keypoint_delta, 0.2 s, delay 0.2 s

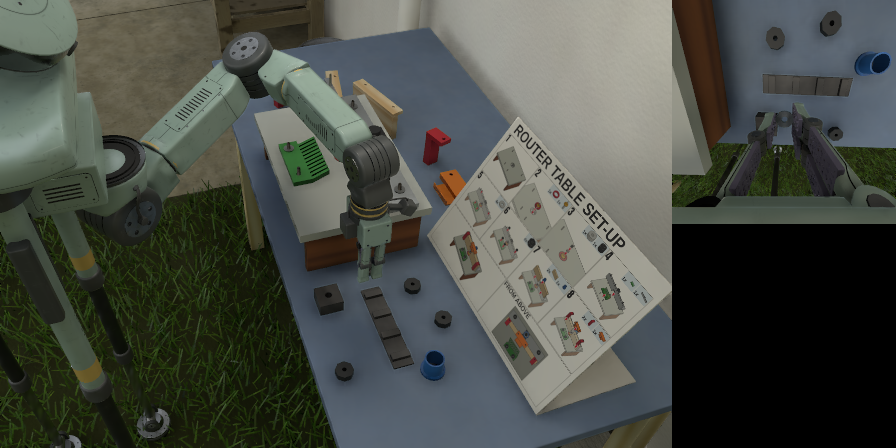R 61 897 782, 1 100 0, 33 -1 -94, 20. Base. Camera 1030, 0 71 70, 100 -1 0

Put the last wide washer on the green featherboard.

R453470582499500496496501505 B500500500
